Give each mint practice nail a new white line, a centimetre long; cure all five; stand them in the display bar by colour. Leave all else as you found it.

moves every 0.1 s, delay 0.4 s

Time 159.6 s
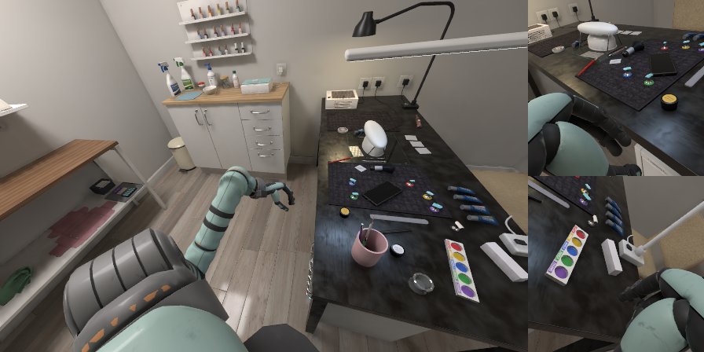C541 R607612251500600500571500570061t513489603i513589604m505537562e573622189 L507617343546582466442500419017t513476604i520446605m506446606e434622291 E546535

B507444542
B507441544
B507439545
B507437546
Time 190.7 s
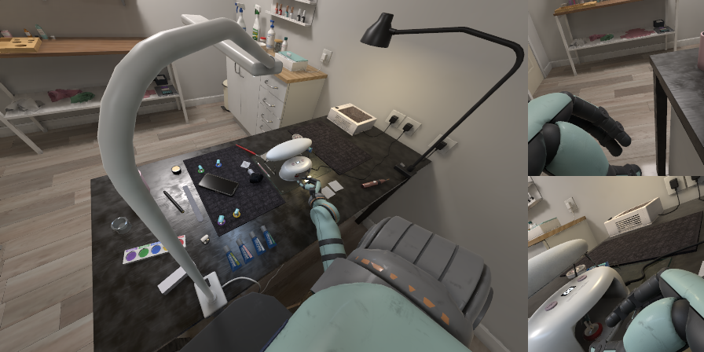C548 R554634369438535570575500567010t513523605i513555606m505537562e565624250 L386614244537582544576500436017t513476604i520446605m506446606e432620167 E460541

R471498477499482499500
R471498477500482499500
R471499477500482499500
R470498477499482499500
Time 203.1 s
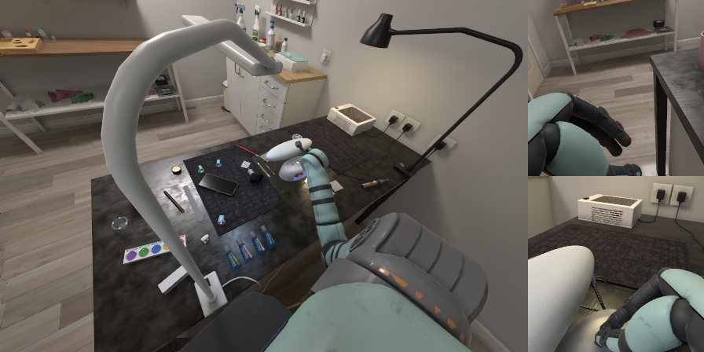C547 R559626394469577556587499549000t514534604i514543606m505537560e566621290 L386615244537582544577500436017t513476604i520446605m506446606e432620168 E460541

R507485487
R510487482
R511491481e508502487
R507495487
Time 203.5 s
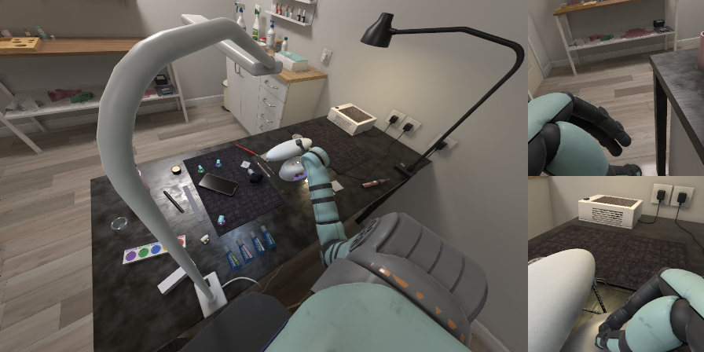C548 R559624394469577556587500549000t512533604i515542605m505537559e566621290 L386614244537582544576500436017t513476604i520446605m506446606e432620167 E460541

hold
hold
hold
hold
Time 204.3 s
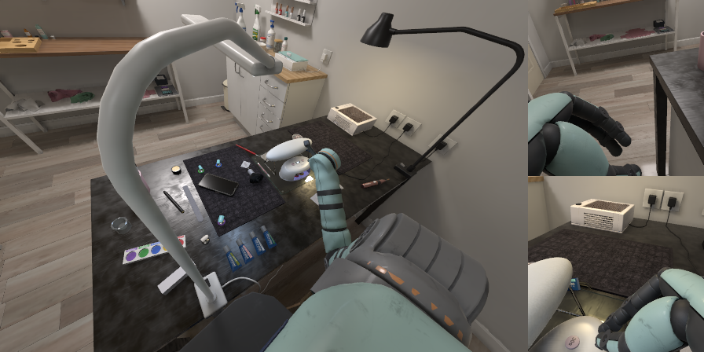C548 R563619386469577556587500549000t512533604i515542605m505537559e568622285 L386614244537582544576500436017t513476604i520446605m506446606e432620167 E460541

Rt500503499
hold
Rm500500501
hold
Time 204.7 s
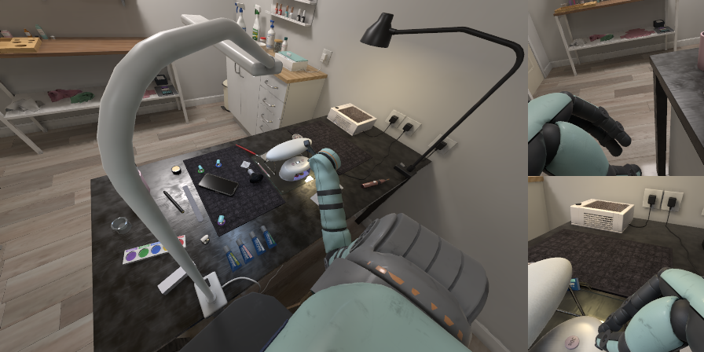C548 R563619386469577556587500549000t512533604i515542605m505537559e568622285 L386614244537582544576500436017t513476604i520446605m506446606e432620167 E460541

hold
hold
hold
hold
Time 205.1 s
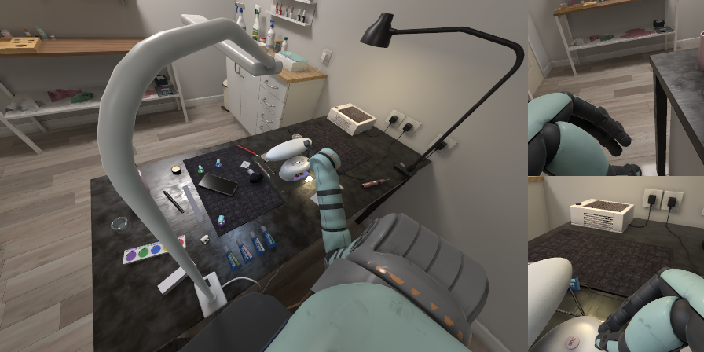C548 R563619386469577556587500549000t512533604i515542605m505537559e568622285 L386614244537582544576500436017t513476604i520446605m506446606e432620167 E460541

hold
hold
hold
hold
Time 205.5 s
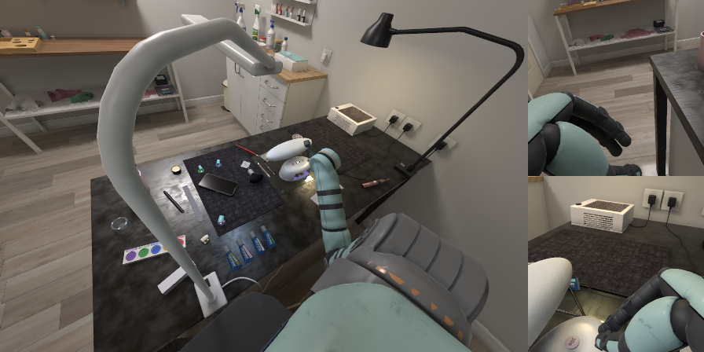C548 R563619386469577556587500549000t512533604i515542605m505537559e568622285 L386614244537582544576500436017t513476604i520446605m506446606e432620167 E460541

hold
hold
hold
hold
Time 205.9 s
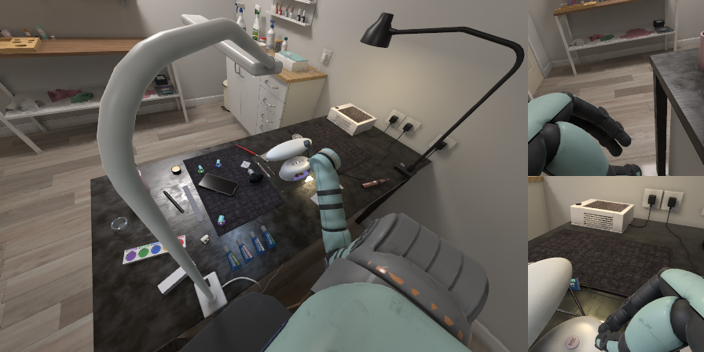C548 R563619386469577556587500549000t512533604i515542605m505537559e568622285 L386614244537582544576500436017t513476604i520446605m506446606e432620167 E460541

hold
hold
hold
R502508493507500504500t500502498i501503500
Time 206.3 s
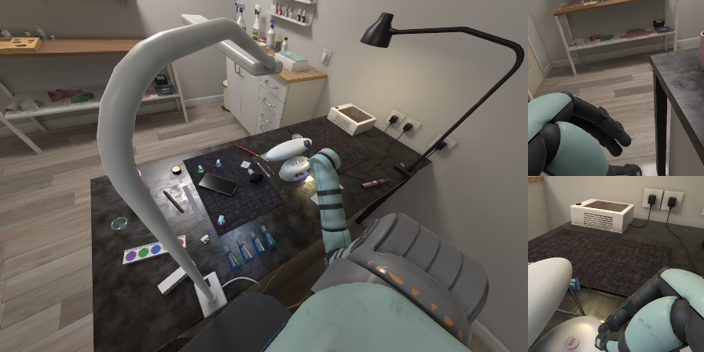C548 R563619386469577556587500549000t512533604i515542605m505537559e568622285 L386614244537582544576500436017t513476604i520446605m506446606e432620167 E460541

R503518487513500508500t500497499i500508501m500500501
R504521485516501509500t500491500i499516503m500500503
R504520485517501509500t500489500i499517502e512501459
R503521485517500509500t500493500i498510499e517496462
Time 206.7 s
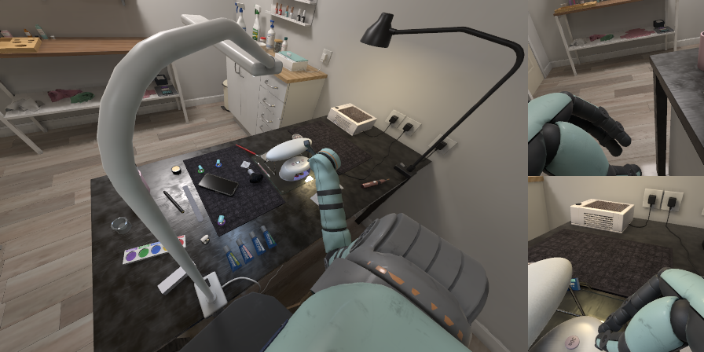C548 R563619386469577556587500549000t512533604i515542605m505537559e568622285 L386614244537582544576500436017t513476604i520446605m506446606e432620167 E460541

R503522485516500509500t500497500i498504498e511496467
R503519487515500508500t500500501i499500498e497500473
R502516489512500507500e485503479
R501509493507500504500t500502500e488502488
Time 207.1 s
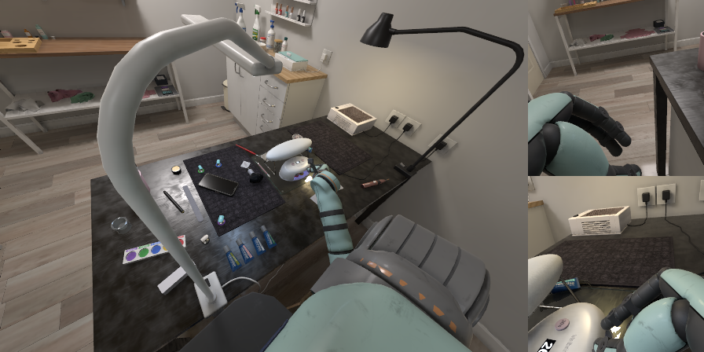C548 R564627381461558572588500548006t512526604i515552608m505537562e573623268 L386614244537582544576500436017t513476604i520446605m506446606e432620167 E460541

Ri499499500e495501496
hold
hold
hold
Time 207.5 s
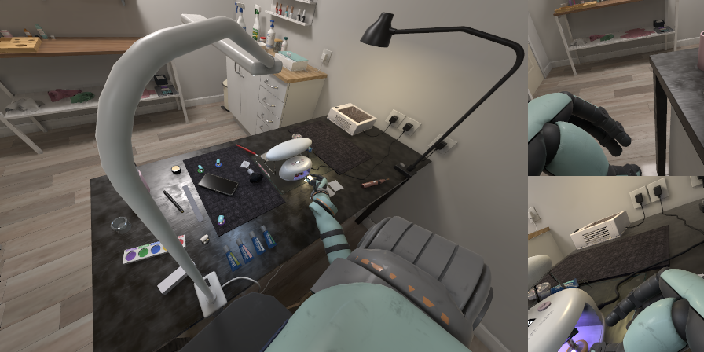C548 R565636376456537582588500547010t512523604i513555606m505537562e572623256 L386614244537582544576500436017t513476604i520446605m506446606e431620167 E460541

hold
hold
hold
hold
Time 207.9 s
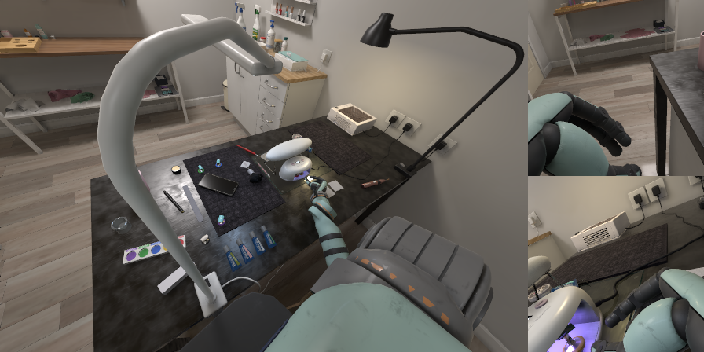C548 R565636375456535583588500547008t512524604i513554606m505537562e571623255 L386614244537582544576500436017t513476604i520446605m506446606e432620167 E460541

hold
Rt500501501
hold
hold
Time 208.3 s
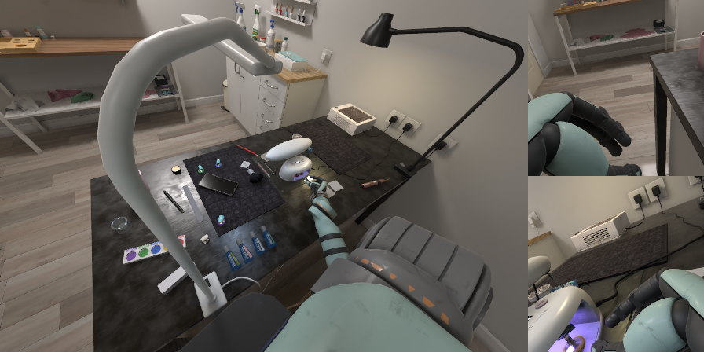C548 R565636375456535583588500547008t512524604i513554606m505537562e571623255 L386614244537582544576500436017t513476604i520446605m506446606e432620167 E460541

hold
hold
hold
hold
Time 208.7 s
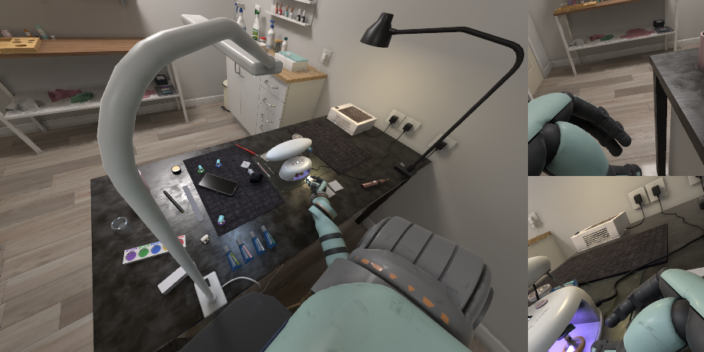C548 R565636375456535583588500547008t512525605i513554606m505537562e571623255 L386614244537582544576500436017t513476604i520446605m506446606e432620167 E460541

hold
hold
hold
hold
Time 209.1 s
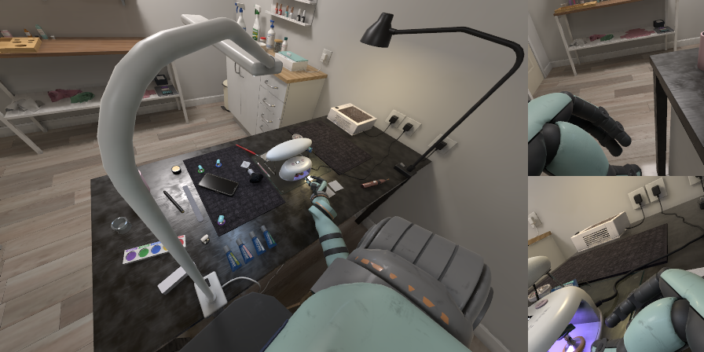C548 R565636375456535583588500547007t512525605i513554606m505537562e571623255 L386614244537582544576500436017t513476604i520446605m506446606e432620167 E460541

hold
hold
hold
hold
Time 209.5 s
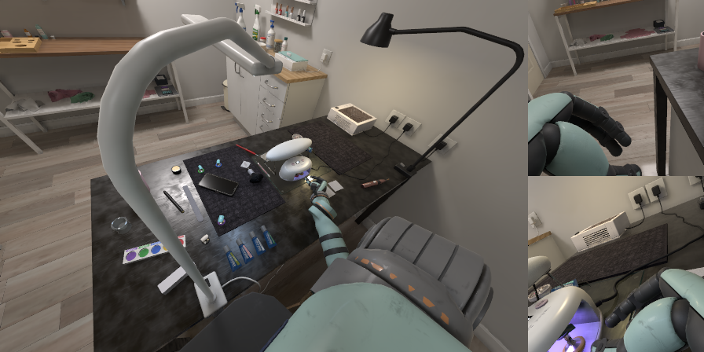C548 R565636375456535583588500547007t512525605i513554606m505537562e571623255 L386614244537582544576500436017t513476604i520446605m506446606e432620167 E460541

hold
hold
hold
hold
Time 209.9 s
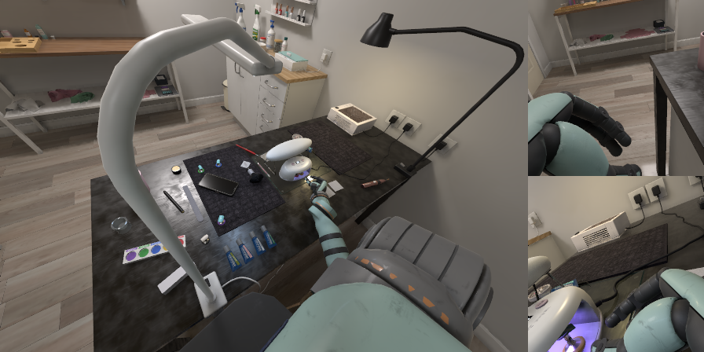C548 R565636375456535583588500547007t512525605i513554606m505537562e571623255 L386614244537582544576500436017t513476604i520446605m506446606e432620167 E460541

hold
hold
hold
hold
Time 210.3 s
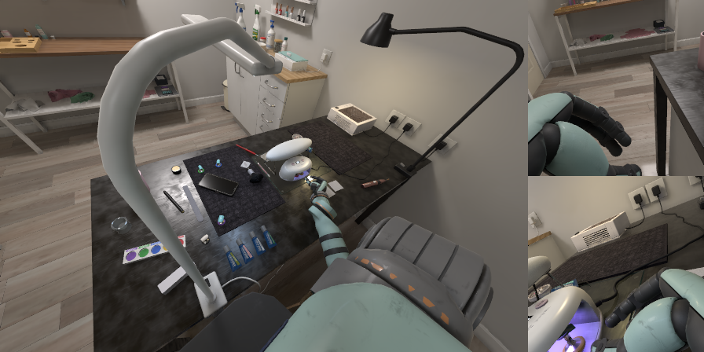C548 R565636375456535583588500547007t512525605i513554606m505537562e571623255 L386614244537582544576500436017t513476604i520446605m506446606e432620167 E460541

hold
hold
hold
hold
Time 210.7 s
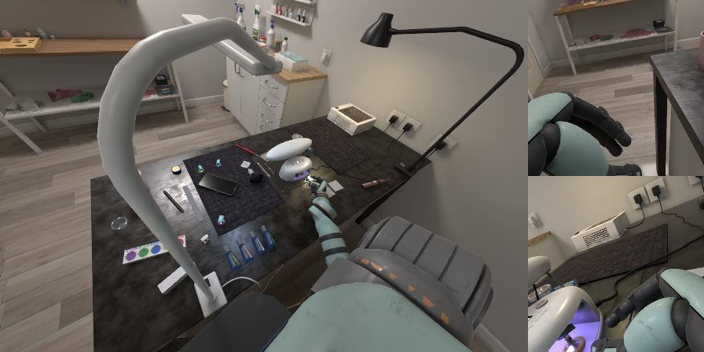C548 R565636375456535583588500547007t512525605i513554606m505537562e571623255 L386614244537582544576500436017t513476604i520446605m506446606e432620167 E460541

hold
hold
hold
hold
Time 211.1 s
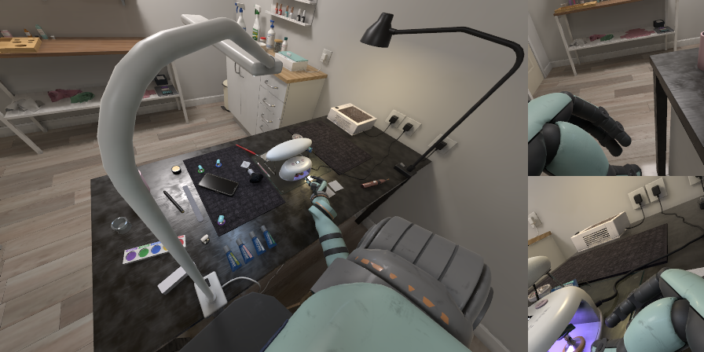C548 R565636375456535583588500547007t512525605i513554606m505537562e571623255 L386614244537582544576500436017t513476604i520446605m506446606e432620167 E460541

hold
hold
hold
hold
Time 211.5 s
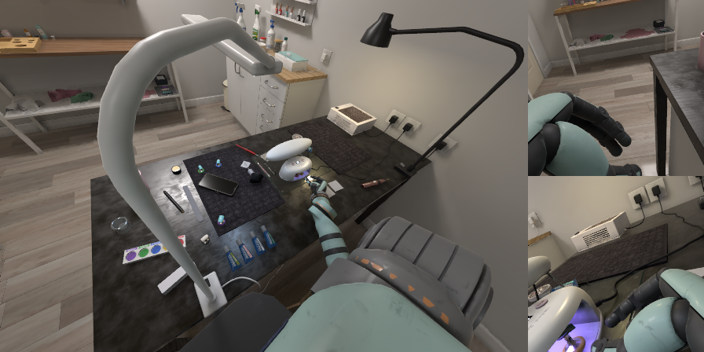C548 R565636375456535583588500547007t512525605i513554606m505537562e571623255 L386614244537582544576500436017t513476604i520446605m506446606e432620167 E460541

hold
hold
hold
hold
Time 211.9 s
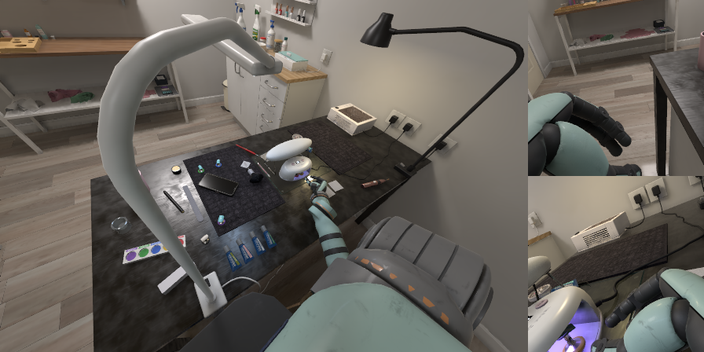C548 R565636375456535583588500547007t512525605i513554606m505537562e571623255 L386614244537582544576500436017t513476604i520446605m506446606e432620167 E460541

hold
hold
hold
hold
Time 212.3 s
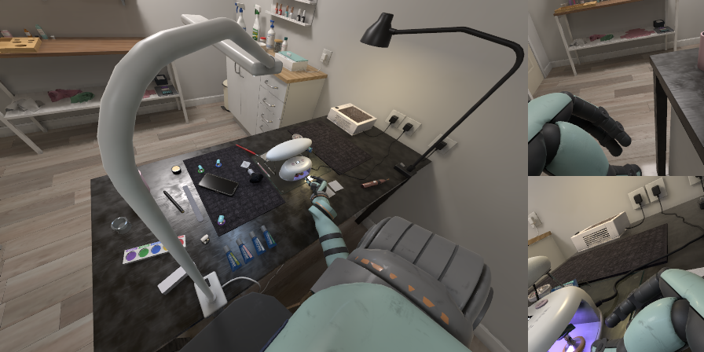C548 R565636375456535583588500547007t512525605i513554606m505537562e571623255 L386614244537582544576500436017t513476604i520446605m506446606e432620167 E460541

hold
hold
hold
hold
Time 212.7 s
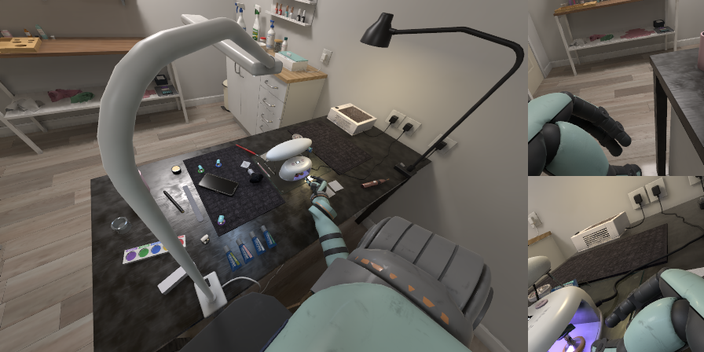C548 R565636375456535583588500547007t512525605i513554606m505537562e571623255 L386614244537582544576500436017t513476604i520446605m506446606e432620167 E460541

hold
hold
hold
hold
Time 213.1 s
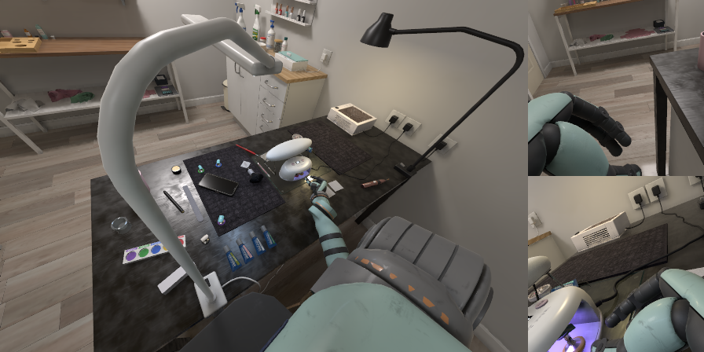C548 R565636375456535583588500547007t512525605i513554606m505537562e571623255 L386614244537582544576500436017t513476604i520446605m506446606e432620167 E460541

hold
hold
hold
hold
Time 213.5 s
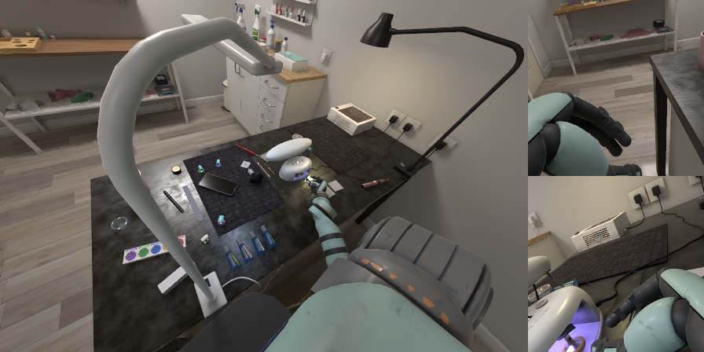C548 R565636375456535583588500547007t512525605i513554606m505537562e571623255 L386614244537582544576500436017t513476604i520446605m506446606e432620167 E460541

hold
hold
hold
hold
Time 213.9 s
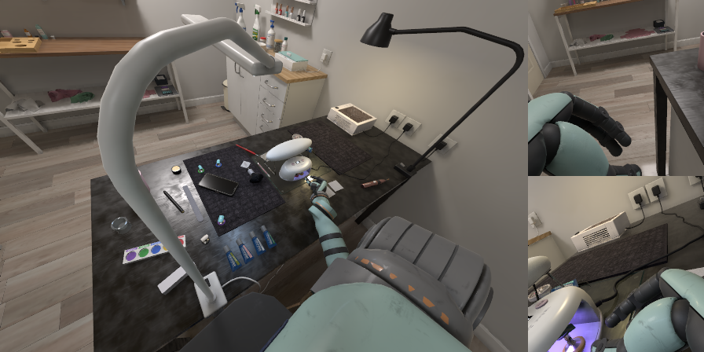C548 R565636375456535583588500547007t512525605i513554606m505537562e571623255 L386614244537582544576500436017t513476604i520446605m506446606e432620167 E460541

hold
hold
hold
hold
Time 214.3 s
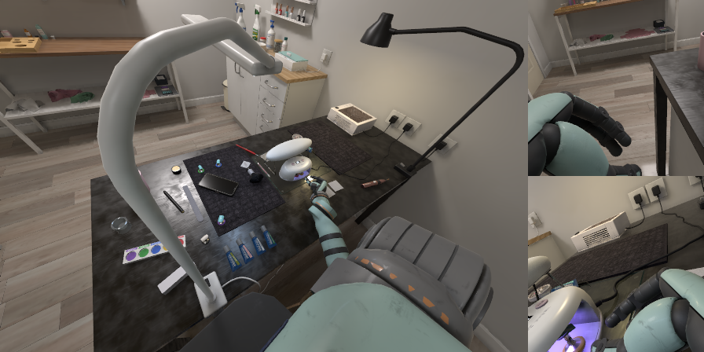C548 R565636375456535583588500547007t512525605i513554606m505537562e571623255 L386614244537582544576500436017t513476604i520446605m506446606e432620167 E460541

hold
hold
hold
hold
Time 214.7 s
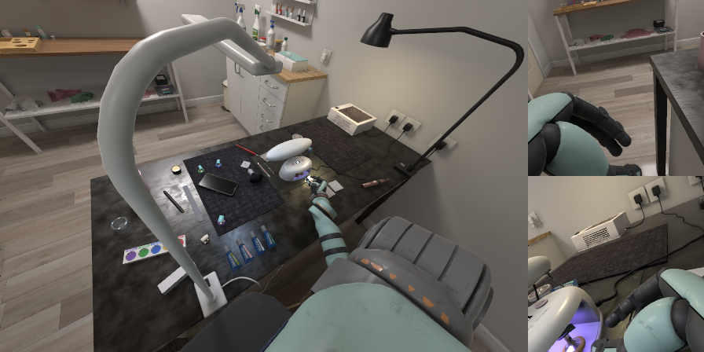C548 R565636375456535583588500547007t512525605i513554606m505537562e571623255 L386614244537582544576500436017t513476604i520446605m506446606e432620167 E460541

hold
hold
hold
hold
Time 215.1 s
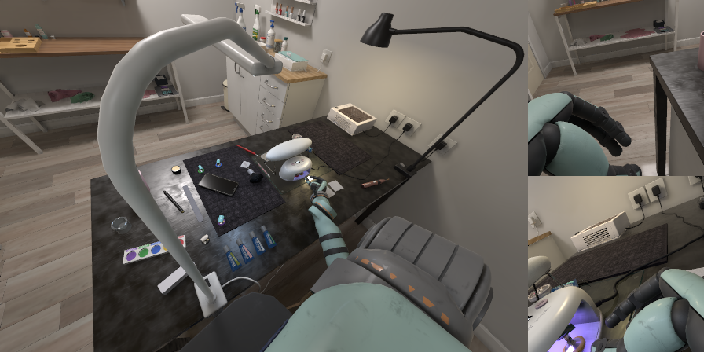C548 R565636375456535583588500547007t512525605i513554606m505537562e571623255 L386614244537582544576500436017t513476604i520446605m506446606e432620167 E460541

hold
hold
hold
hold
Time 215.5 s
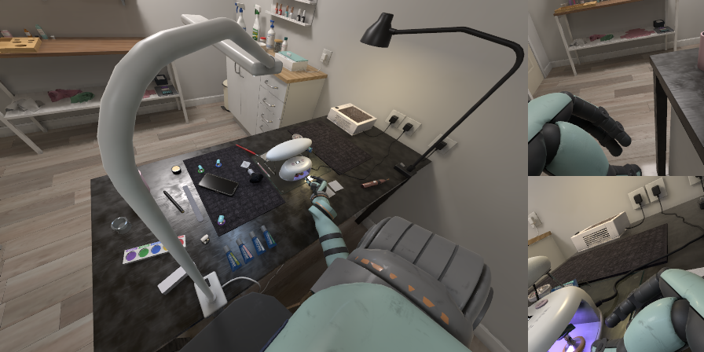C548 R565636375456535583588500547007t512525605i513554606m505537562e571623255 L386614244537582544576500436017t513476604i520446605m506446606e432620167 E460541

hold
hold
hold
hold
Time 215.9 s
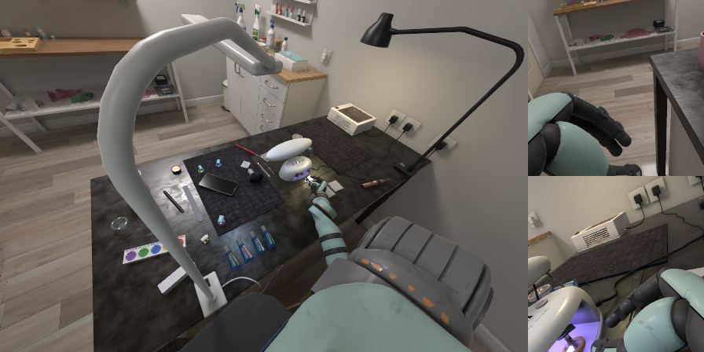C548 R565636375456535583588500547007t512525605i513554606m505537562e571623255 L386614244537582544576500436017t513476604i520446605m506446606e432620167 E460541

hold
hold
hold
hold
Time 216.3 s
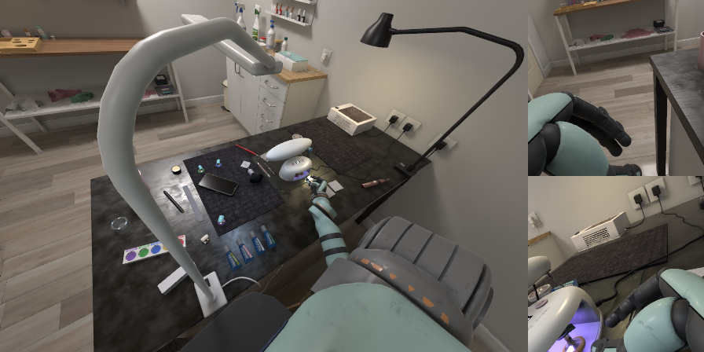C548 R565636375456535583588500547007t512525605i513554606m505537562e571623255 L386614244537582544576500436017t513476604i520446605m506446606e432620167 E460541

hold
hold
hold
hold
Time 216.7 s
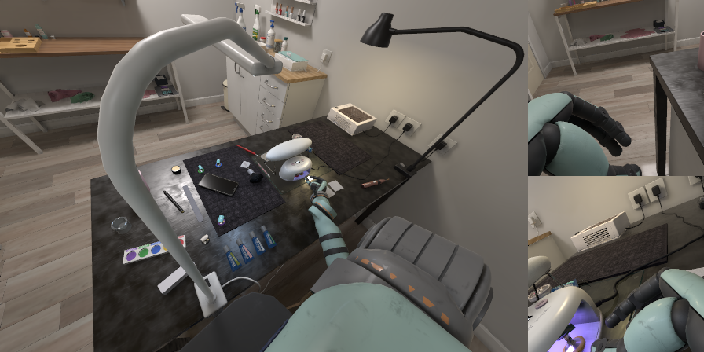C548 R565636375456535583588500547007t512525605i513554606m505537562e571623255 L386614244537582544576500436017t513476604i520446605m506446606e432620167 E460541

hold
hold
hold
hold
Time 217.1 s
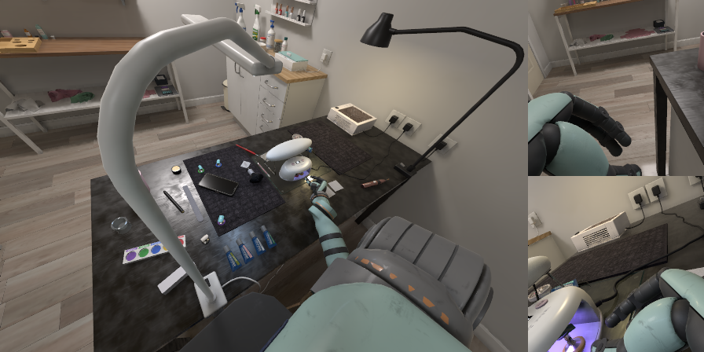C548 R565636375456535583588500547007t512525605i513554606m505537562e571623255 L386614244537582544576500436017t513476604i520446605m506446606e432620167 E460541

hold
hold
hold
hold
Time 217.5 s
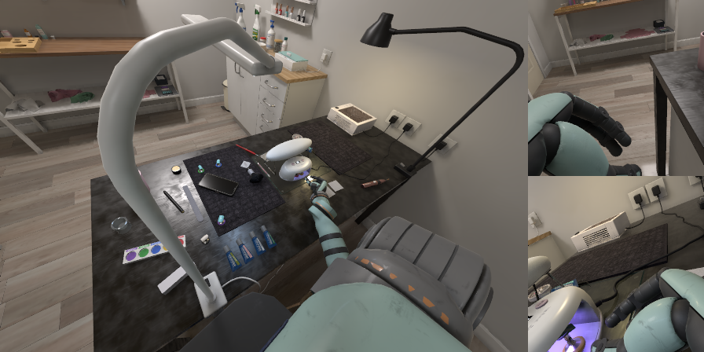C548 R565636375456535583588500547007t512525605i513554606m505537562e571623255 L386614244537582544576500436017t513476604i520446605m506446606e432620167 E460541

hold
hold
hold
hold
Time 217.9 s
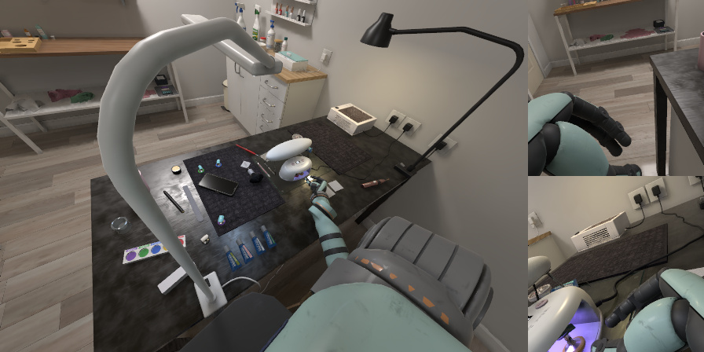C548 R565636375456535583588500547007t512525605i513554606m505537562e571623255 L386614244537582544576500436017t513476604i520446605m506446606e432620167 E460541

hold
hold
hold
hold
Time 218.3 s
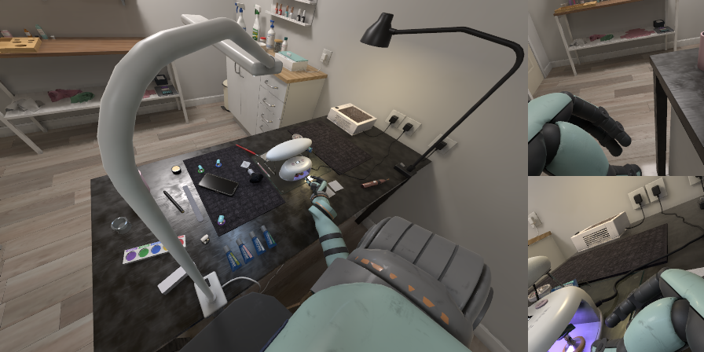C548 R565636375456535583588500547007t512525605i513554606m505537562e571623255 L386614244537582544576500436017t513476604i520446605m506446606e432620167 E460541

hold
hold
hold
hold
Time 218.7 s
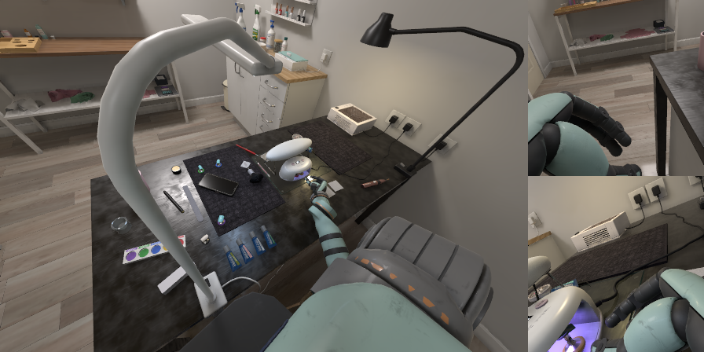C548 R565636375456535583588500547007t512525605i513554606m505537562e571623255 L386614244537582544576500436017t513476604i520446605m506446606e432620167 E460541

hold
hold
hold
hold
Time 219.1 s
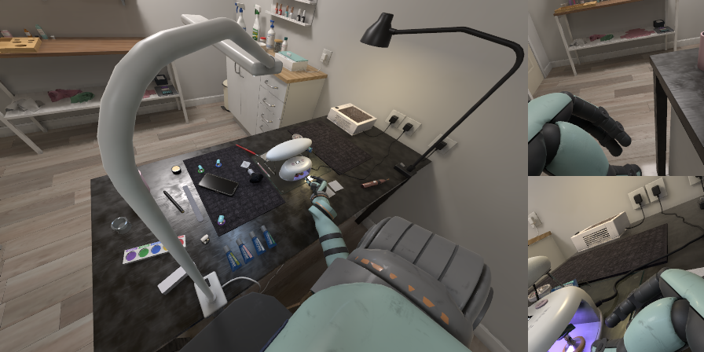C548 R565636375456535583588500547007t512525605i513554606m505537562e571623255 L386614244537582544576500436017t513476604i520446605m506446606e432620167 E460541

hold
hold
hold
hold
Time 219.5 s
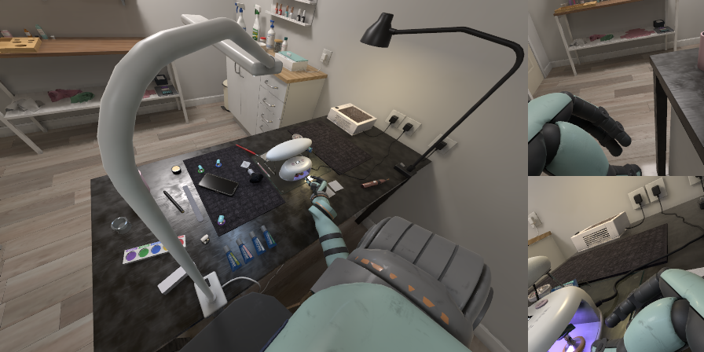C548 R565636375456535583588500547007t512525605i513554606m505537562e571623255 L386614244537582544576500436017t513476604i520446605m506446606e432620167 E460541

hold
hold
hold
hold
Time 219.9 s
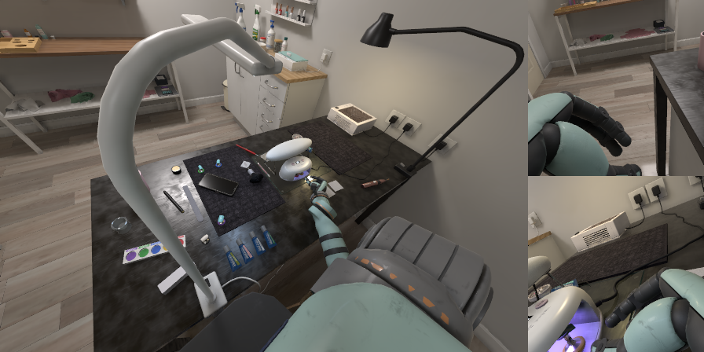C548 R565636375456535583588500547007t512525605i513554606m505537562e571623255 L386614244537582544576500436017t513476604i520446605m506446606e432620167 E460541

hold
hold
hold
hold
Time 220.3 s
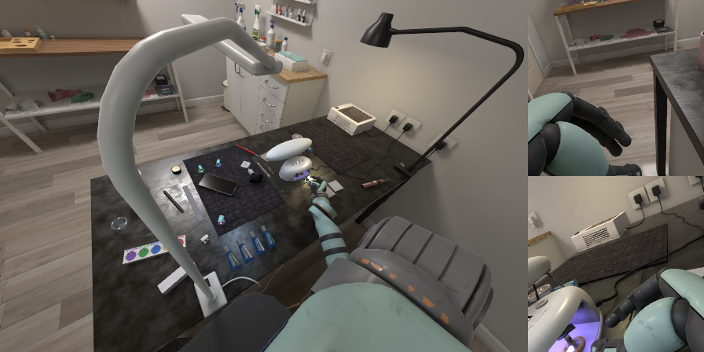C548 R565636375456535583588500547007t512525605i513554606m505537562e571623255 L386614244537582544576500436017t513476604i520446605m506446606e432620167 E460541

hold
hold
hold
hold
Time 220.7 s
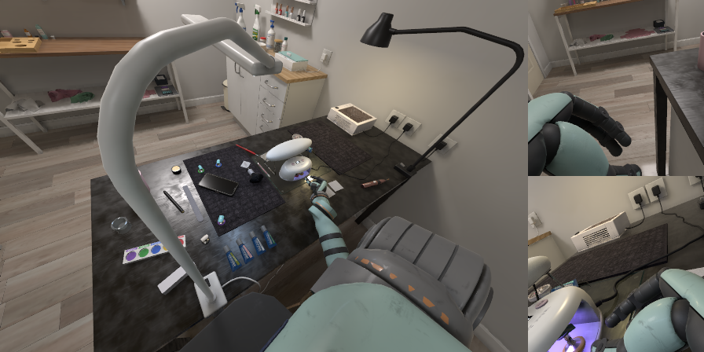C548 R565636375456535583588500547007t512525605i513554606m505537562e571623255 L386614244537582544576500436017t513476604i520446605m506446606e432620167 E460541

hold
hold
hold
hold
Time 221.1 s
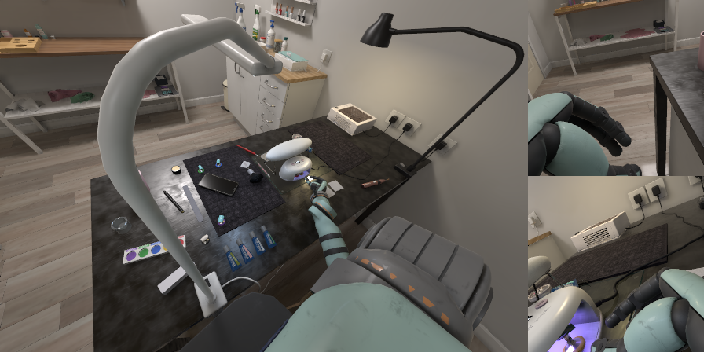C548 R565636375456535583588500547007t512525605i513554606m505537562e571623255 L386614244537582544576500436017t513476604i520446605m506446606e432620167 E460541

hold
hold
hold
hold
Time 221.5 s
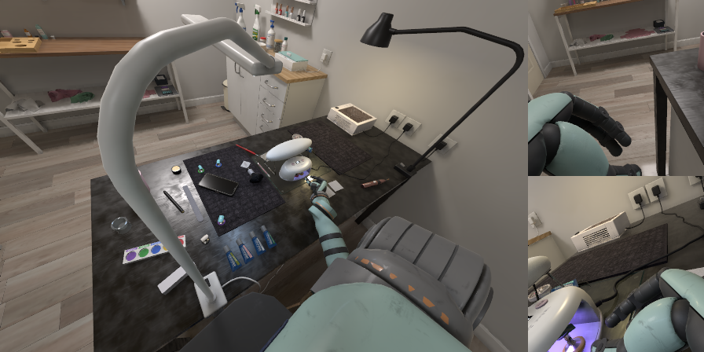C548 R565636375456535583588500547007t512525605i513554606m505537562e571623255 L386614244537582544576500436017t513476604i520446605m506446606e432620167 E460541

hold
hold
hold
hold
